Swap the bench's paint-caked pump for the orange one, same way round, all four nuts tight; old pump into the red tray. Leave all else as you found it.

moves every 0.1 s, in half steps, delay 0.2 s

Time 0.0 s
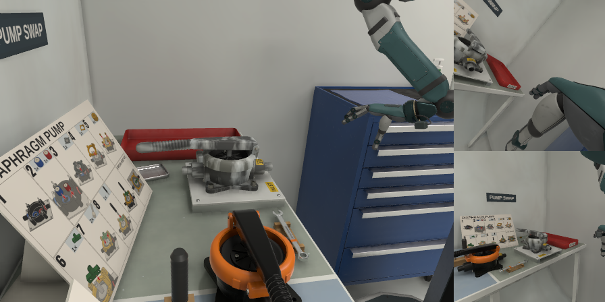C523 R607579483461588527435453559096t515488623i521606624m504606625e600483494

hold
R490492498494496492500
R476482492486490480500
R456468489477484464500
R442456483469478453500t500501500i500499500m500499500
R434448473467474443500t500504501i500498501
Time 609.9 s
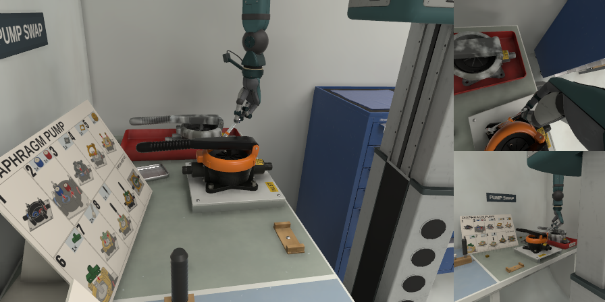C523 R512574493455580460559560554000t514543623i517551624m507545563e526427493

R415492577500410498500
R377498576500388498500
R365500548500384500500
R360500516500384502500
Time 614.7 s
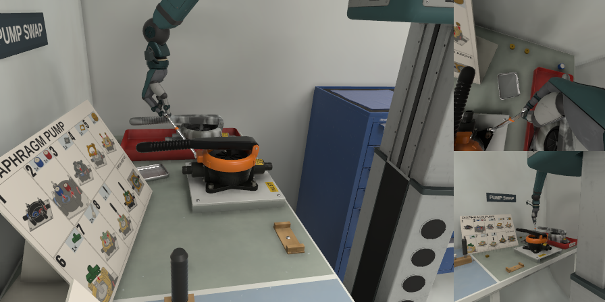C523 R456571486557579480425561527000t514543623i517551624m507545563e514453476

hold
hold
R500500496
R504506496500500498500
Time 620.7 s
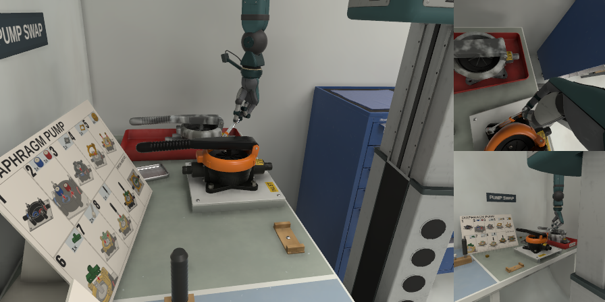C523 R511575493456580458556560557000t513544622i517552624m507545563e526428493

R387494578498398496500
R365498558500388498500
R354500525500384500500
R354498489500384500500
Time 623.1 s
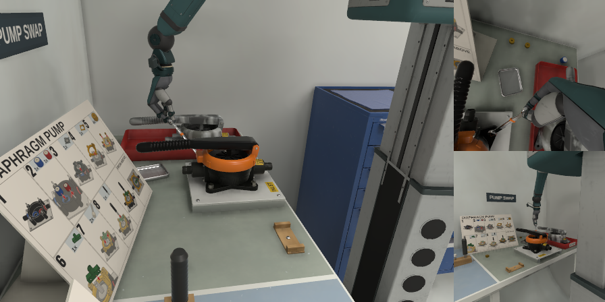C523 R463576490553579469432561541000t513544622i517552624m507545563e514455477

R623502554498614502500
R629504528498616500500
R630506500496616500500
R628506472496616500500
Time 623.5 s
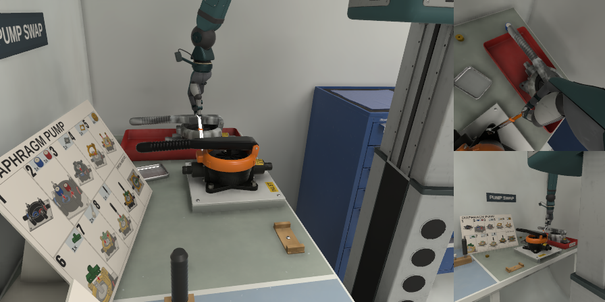C523 R484575503512581443479559578000t514544622i517552624m507545563e521438490

R619506446496616500500
R597504432496606500500
R555500453498564500500
R520496486
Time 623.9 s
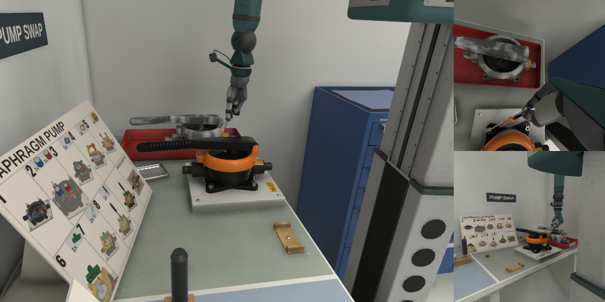C523 R508575497464580451543560567000t514544622i517552624m507545563e526429495

R506488512498500498500
R500480528498490498500
R457480555500452496500
R405488576500410496500
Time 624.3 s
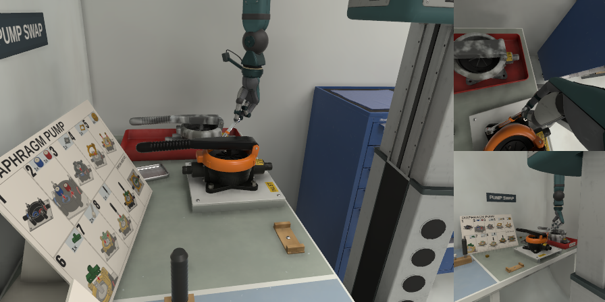C523 R512574495456580458555561558000t514544622i517552624m507545563e526427494

R369494570500388496500
R357498541500386498500
R354500505500386500500
R355500473500386500500
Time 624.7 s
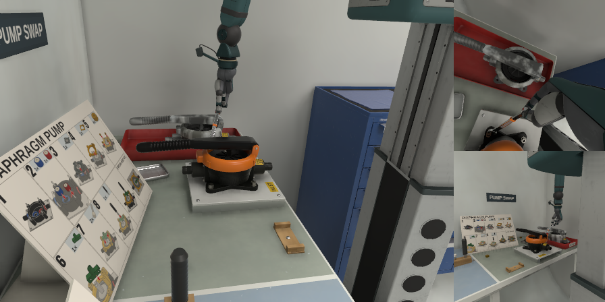C523 R497572506485580442519560577000t514544622i517552624m507545563e527429497

R367498440502386502500
R380500414502386502500
R402500394500386502500
R430500385500394502500
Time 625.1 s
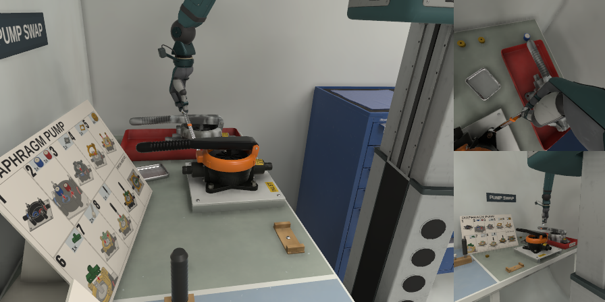C523 R467571500538580453450560562000t514544622i517552624m507545563e519444487

R463500419500430502500
R487502466
hold
hold
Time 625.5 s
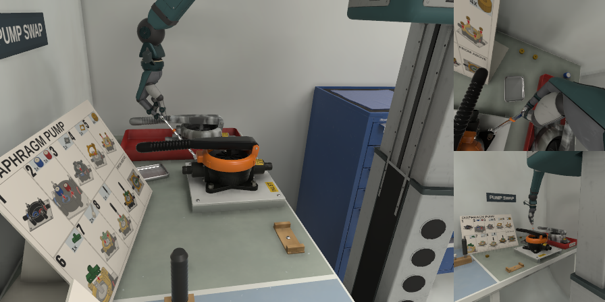C523 R455571483558580484423560522000t514544622i517552624m507545563e513454473

hold
hold
R506512500498500494500
R510524506496502488500t505523488i506471482
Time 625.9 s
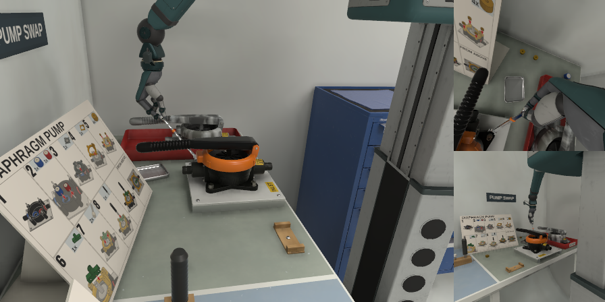C523 R455572483558580483423560522000t514544622i517552624m507545563e513454472

R516528506
R516520504
R514510508500508500500
R516500522502522502500
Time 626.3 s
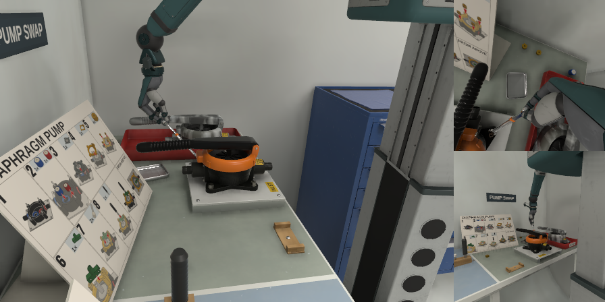C523 R457576484562577482427564522000t514544622i517552624m507545563e513460473

R537492551504550508500
R565488575504576512500
R595490584504598510500
R615494574502610506500
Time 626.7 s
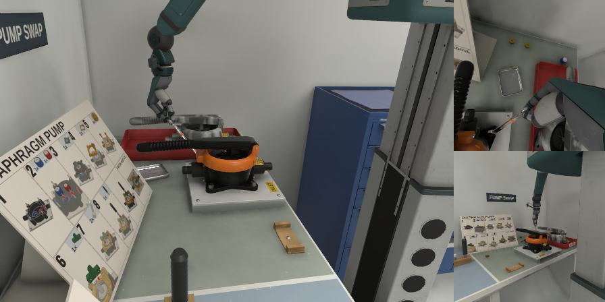C523 R463576490553579469432561541000t513544622i517552624m507545563e514455477

R627502554498616502500
R628504526498616500500
R630506498496616500500
R626506472496614500500
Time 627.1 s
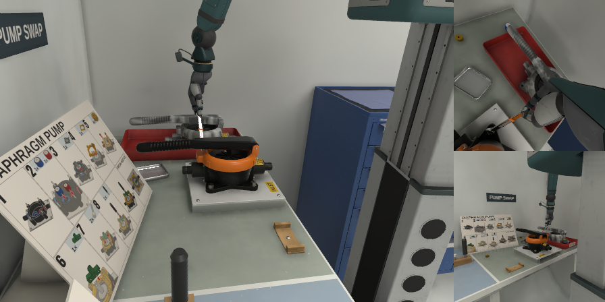C523 R485575503512581443480559579000t514544622i517552624m507545563e521438491

R617506446496614500500
R599504430496608500500
R555498451498566498500
R518496488498520498500
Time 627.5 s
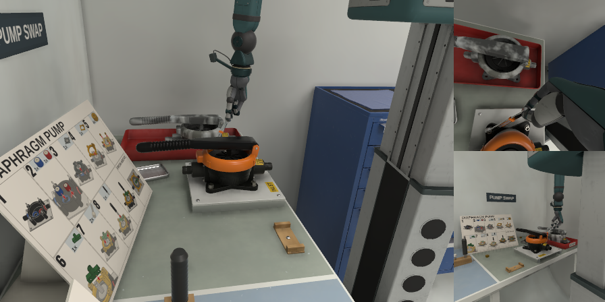C523 R507575497465580451543560567000t514544622i517552624m507545563e526429495

R504488514
R500480526500490498500
R459480555500452496500
R405488576500410496500
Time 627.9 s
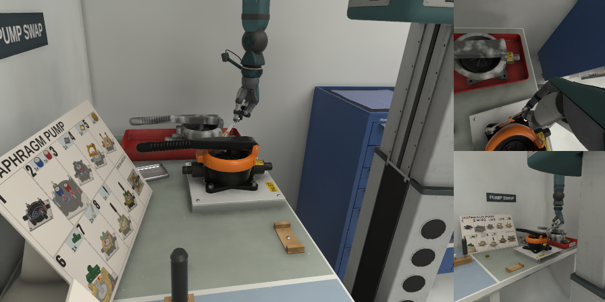C523 R512574494457580458554561558000t514544622i517552624m507545563e526427494

R367496570500388496500
R357500541500386498500
R354500507500386500500
R359498472500386502500
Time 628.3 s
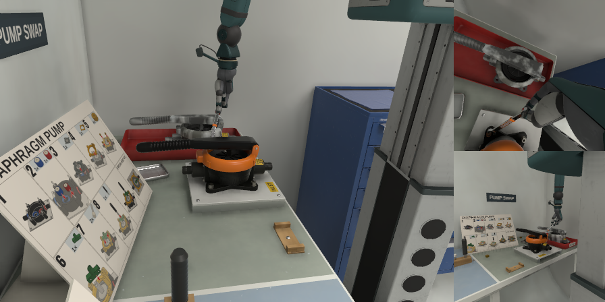C523 R493572507492580440512560579000t514544622i517552624m507545563e527429496

R367498442500386502500
R381500416500386502500
R400502392500386502500
R428502383500394502500
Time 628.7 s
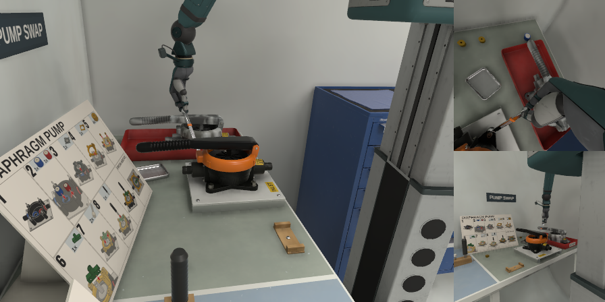C523 R467572500538579453450561562000t514544622i517552624m507545563e519444487

R463500419500432502500
R489500466500474502500
R502498496500496502500
hold
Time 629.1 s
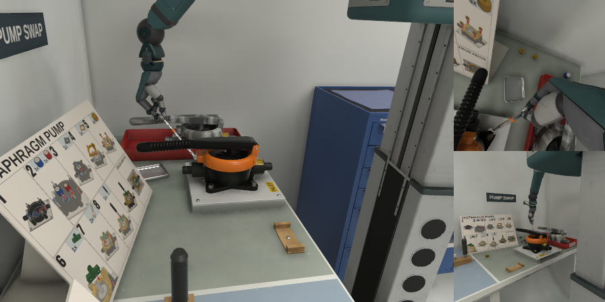C523 R455572483558580483423560522000t514544622i517552624m507545563e513454473

hold
R502514500498498494500
R506528502496496488500
R514530504
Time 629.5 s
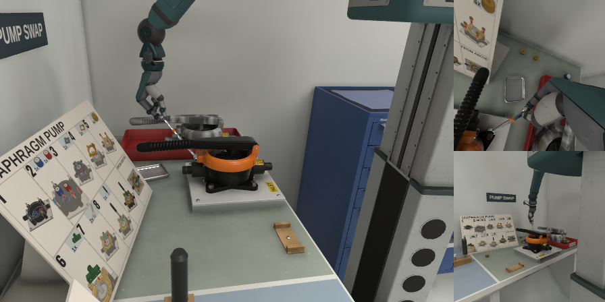C523 R455572483558580484423560522000t514544622i517552624m507545563e513453472

R514520504
R514510512500510500500
R518500522502524502500t505523490i506471482
R539496551502550506500
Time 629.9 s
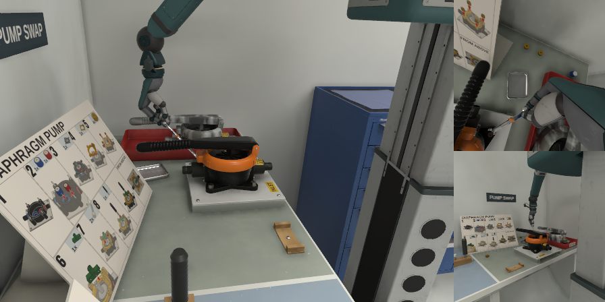C523 R458576484562577483426564520000t514544622i517552624m507545563e513461472

R567492575504576510500
R598494586502600508500
R621498576500612506500
R631504554498616502500
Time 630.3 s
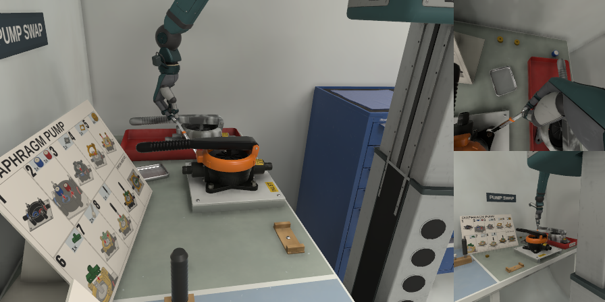C523 R466575495546580463437559550000t514544622i517552624m507545563e515451480

R634506524498616500500
R634508498496618498500
R631508470496618498500
R621510444496616500500
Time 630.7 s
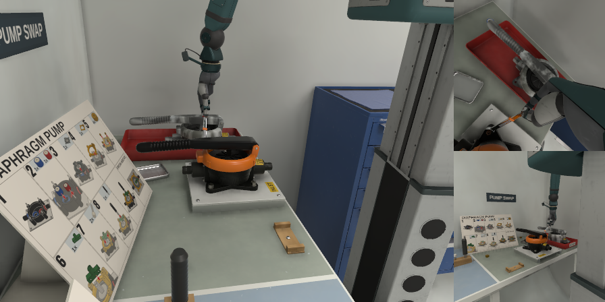C523 R490575504502581441493559581000t514544622i517552624m507545563e523436493

R603508424498610500500
R557504449498566500500
R522498484
R504488512498500498500
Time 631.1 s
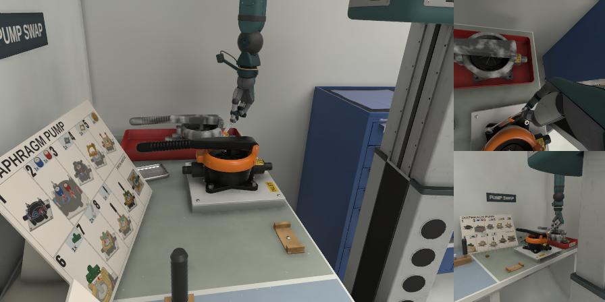C523 R511575494459580456551560561000t514544623i517552624m507545563e526429494

R500480526498490498500
R459480555500452498500
R407490576498412496500
R367496570498390496500
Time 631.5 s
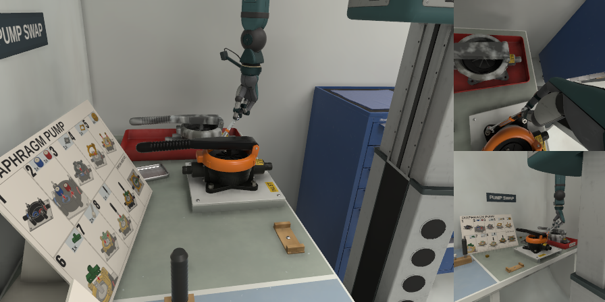C523 R511573497461580454550560562000t515544623i517552624m507545563e527426495

R355498539500386498500
R352498503500384502500
R355498469502384502500
R367500440500386502500
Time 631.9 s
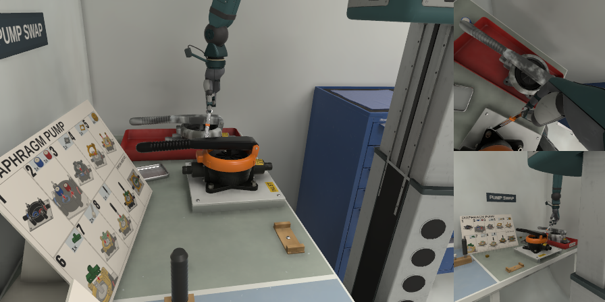C523 R486572508506579439494561579000t515544623i517552624m507545563e525433496

R380500414500386502500
R400502392500386502500
R428502381500394502500
R465500417500432502500
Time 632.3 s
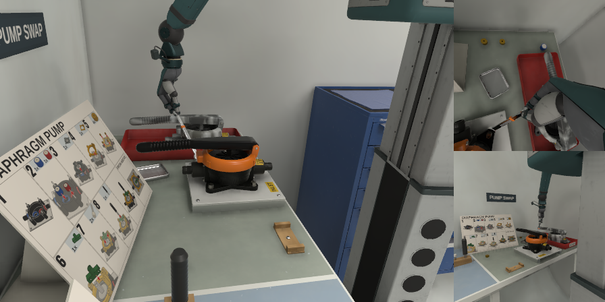C523 R461572495548579463437561549000t515544623i517552624m507545563e517449483

R489500466500474502500
Rt503523489i506470481
hold
hold
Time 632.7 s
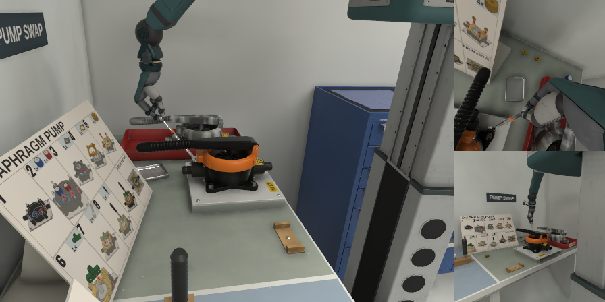C523 R455572483558580485423560520000t515544623i517552624m507545563e513455472

hold
R508508500498496494500
R516516504496494490500
R520520502498496492500
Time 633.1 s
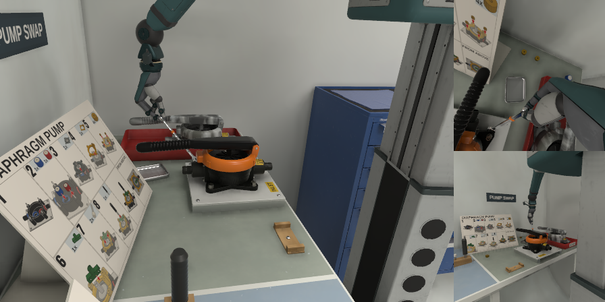C523 R455572482559580485423560520000t515544623i517552624m507545563e513455472

R518518500
R514510508500508500500
R514500522502522502500
R531494553502550506500
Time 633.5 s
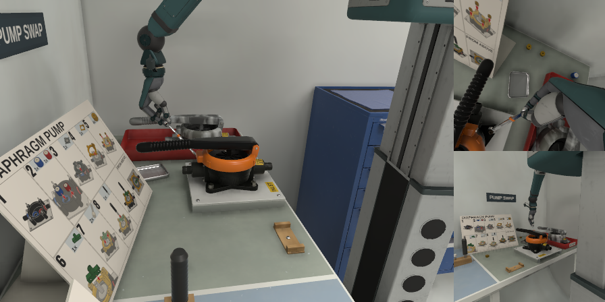C523 R459576483562577485425564517000t514544623i517552624m507545563e513459472

R559490577504578510500
R589488584504600510500
R611492574502610508500
R623498554500614504500
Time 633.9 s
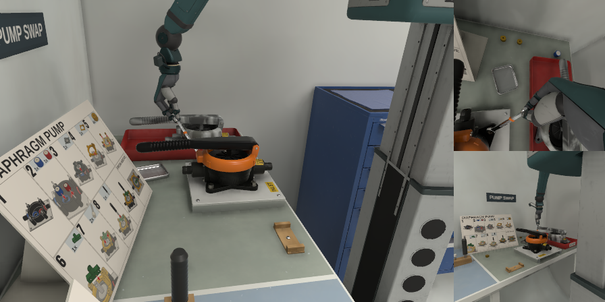C523 R467575494548580464436560548000t514544623i517552624m507545563e515450480

R627502530498616500500
R630506504496618500500
R626506478496616500500
R617506450496616500500
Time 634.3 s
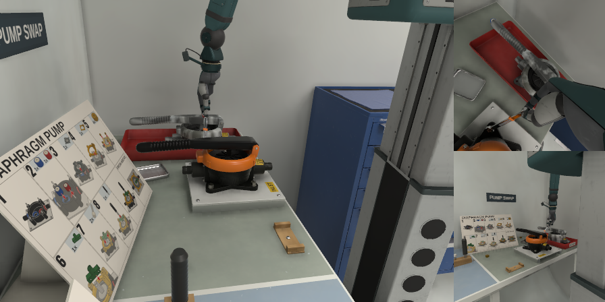C523 R490574503503581441491559580000t514544623i517552624m507545563e523435492

R597504434496606500500
R555498455498566498500
R518496490498520498500
R504488514
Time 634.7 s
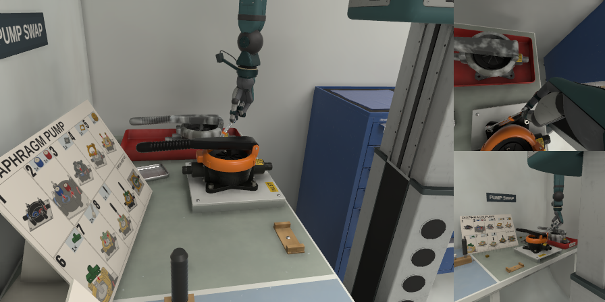C523 R510575493460580455549560563000t514544623i517552624m507545563e526428494

R498478526500488498500
R459482555498452496500
R407490574498412494500
R369496566498390496500
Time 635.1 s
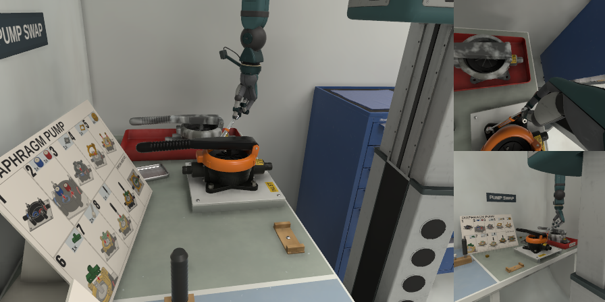C523 R511572497462580453548560564000t514544623i517552624m507545563e527425495

R357498537500384500500
R356500501500384502500
R359498468500384502500
R367498440500384502500
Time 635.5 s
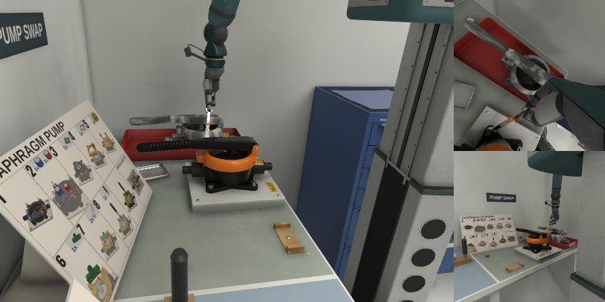C523 R489572507501579439500561579000t514544623i517552624m507545563e525433495

R382500414500384502500
R404502392500386502500
R432500383500394502500
R465500419500432502500
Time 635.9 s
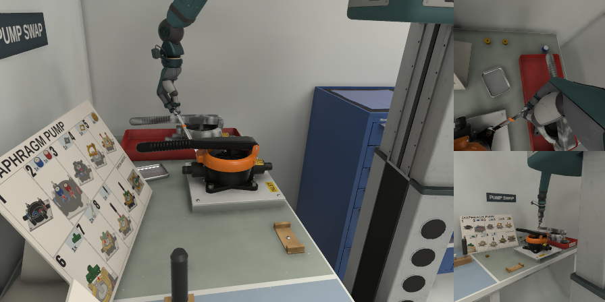C523 R462571495550579465436561546000t514544623i517552624m507545563e516448483

R491500468500474502500
R502500498
hold
Rt502522489
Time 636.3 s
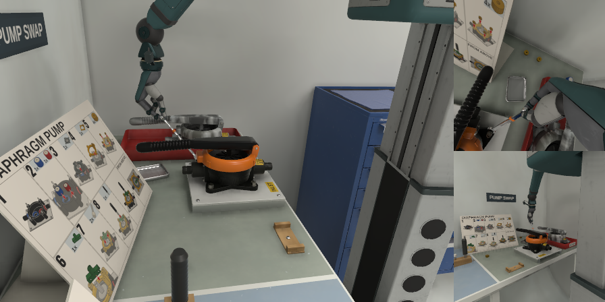C523 R456571482559580487422560517000t514544623i517552624m507545563e513454472

R498500498
R500508500498500496500
R504522504498500490500
R510528504498500490500
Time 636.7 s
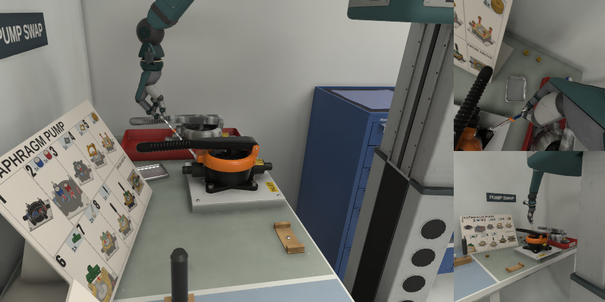C523 R456571482559580487422560517000t514544623i517552624m507545563e513453472

R514526502498500494500
R514518504500504498500
R512508516500514500500
R525494540502536506500
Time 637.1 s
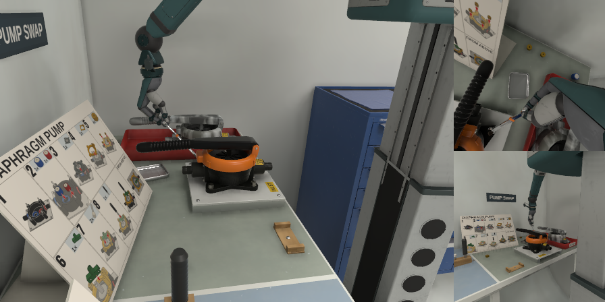C523 R458576483563576486426565516000t514544622i517552624m507545563e513461472

R547488567504564510500
R577488583504588512500
R603490582504606510500
R619496566500612506500
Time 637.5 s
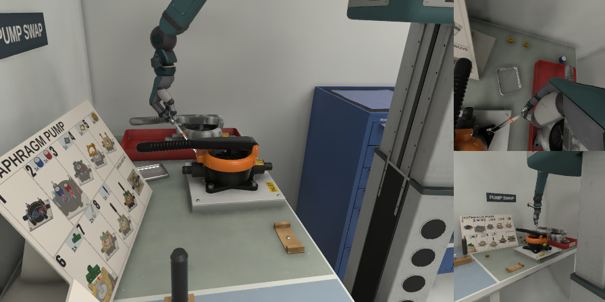C523 R464576492552579468432561542000t514544622i517552624m507545563e514453478

R627502544498616502500
R628506518496616500500
R626506490496614500500
R621506462496614500500
